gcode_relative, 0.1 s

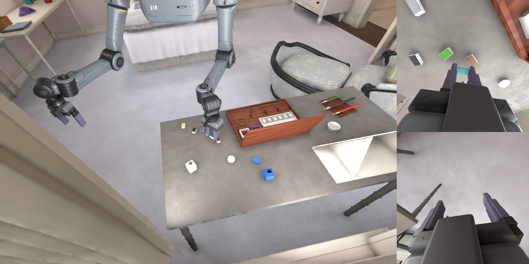R 520 -439 167, 0 0 -100, 0 -100 0, 94. L 391 242 48, 0 1 -100, 46 89 1, 29. Base. Camera 992 375 789, -62 -22 -75, -23 97 -9

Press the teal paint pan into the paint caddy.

T2 G91 G1 X-11.5 Y20.0 Z3.2 A0.2 B0.0 C-2.0 S18.9
